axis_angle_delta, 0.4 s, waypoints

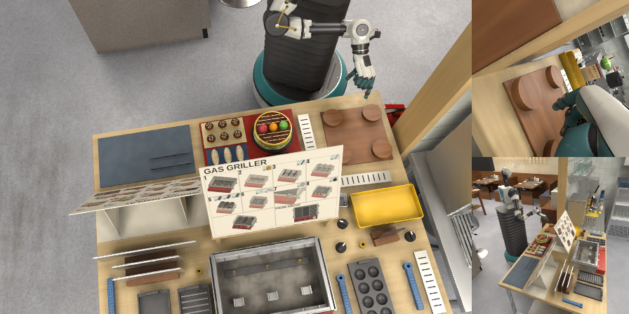R 284 -465 90, -13 -37 -92, 79 -60 13, 66, tips 15 -8 124, 15 102 125, 6 44 75, -10 40 66, -21 39 60. Base. Camera 169 -1437 1538, -15 34 -93, 94 35 -2

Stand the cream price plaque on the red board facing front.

position: 0.1 -7.5 0.5; rotation: -0.05 -0.56 -0.83 28.4; gripper: 6.6; thumb: 0.0 0.0 0.0; index: 0.0 0.0 0.0; middle: 0.0 0.0 0.0; ring: 0.0 0.0 0.0; little: 0.0 0.0 0.0
base: 0.0 0.0 0.0
